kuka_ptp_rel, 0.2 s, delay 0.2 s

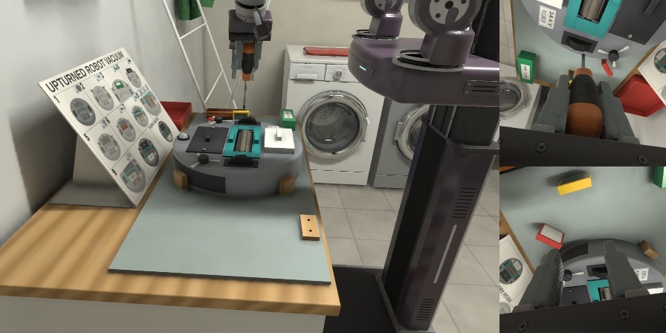R joints 4 16 43 90 20 30 -110, 441 -178 187, 6 17 -98, -100 2 -5, 46. L joints -13 13 29 101 40 36 -103, 422 21 265, 5 -40 -92, 99 13 -1, 30. Torso joints 792. Base. Camera 386 914 436, 2 -89 -46, -100 -4 3

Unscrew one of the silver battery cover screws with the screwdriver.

R: PTP_REL {A1 0.10, A2 0.66, A3 -0.34, A4 -0.67, A5 -0.95, A6 0.75, A7 1.04}
L: PTP_REL {A1 -2.36, A2 4.01, A3 -2.17, A4 -6.29, A5 -10.50, A6 3.88, A7 -11.22}
L: GRIP(20.5)
